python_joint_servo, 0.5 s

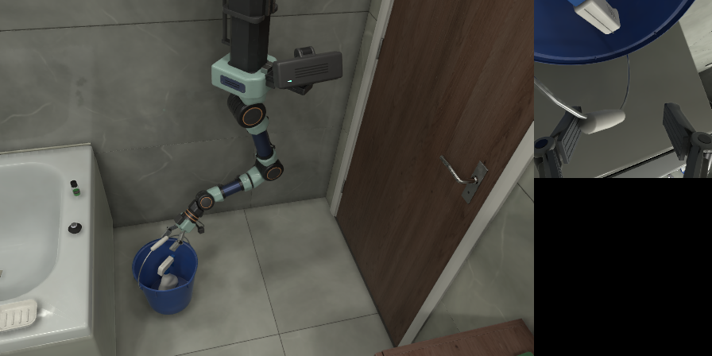R joints 123 -25 104 32 -28 -23, -145 -330 393, -22 -80 -56, 89 -40 22, 78. Torso joints 234. Base. Camera 730 -1143 1957, -34 62 -71, 84 53 7
arm.servo_j([2.142, -0.443, 1.815, 0.552, -0.481, -0.402])
arm.gripper.move(0.078)
torso.move(0.234)
base.move(0.000, 0.000, 0.000)

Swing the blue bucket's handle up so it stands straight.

arm.servo_j([2.080, -0.462, 1.816, 0.516, -0.439, -0.452])
